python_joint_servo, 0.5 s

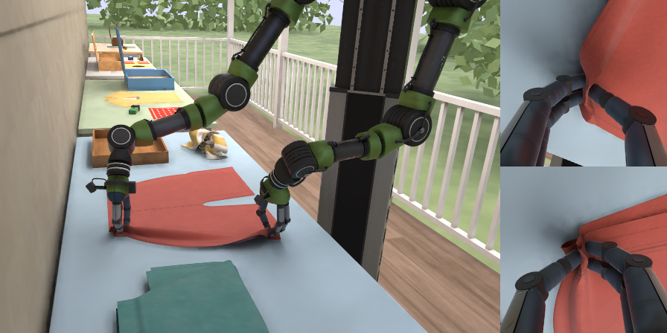R joints 38 28 48 41 -64 100, 568 -518 22, 0 1 -100, -89 -46 -1, 1, tips 0 -9 145, 12 9 146, -12 9 147. L joints -42 10 76 38 -71 106, 392 -139 25, 1 1 -100, -30 -95 -1, 0, tips 0 13 145, 12 -4 147, -12 -5 146. Torso joints 735. Base. Camera 1416 225 598, -87 -37 -34, -41 91 4
right.servo_j([0.663, 0.496, 0.834, 0.719, -1.112, 1.741])
right.gripper.move(0.001)
right.move_thumb(0.000, -0.009, 0.145)
right.move_index(0.012, 0.009, 0.146)
right.move_middle(-0.012, 0.009, 0.147)
left.servo_j([-0.726, 0.171, 1.322, 0.660, -1.239, 1.850])
left.gripper.move(0.000)
left.move_thumb(0.000, 0.013, 0.145)
left.move_index(0.012, -0.004, 0.147)
left.move_middle(-0.012, -0.005, 0.146)
torso.move(0.735)
base.move(0.000, 0.000, 0.000)

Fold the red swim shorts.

right.servo_j([0.715, 0.448, 0.987, 0.763, -1.225, 1.760])
right.gripper.move(0.000)
right.move_thumb(0.000, 0.025, 0.122)
right.move_index(0.012, -0.017, 0.131)
right.move_middle(-0.012, -0.020, 0.131)
left.servo_j([-0.825, 0.152, 1.509, 0.544, -1.325, 2.037])
left.move_thumb(0.000, -0.021, 0.123)
left.move_index(0.012, 0.025, 0.129)
left.move_middle(-0.012, 0.020, 0.131)
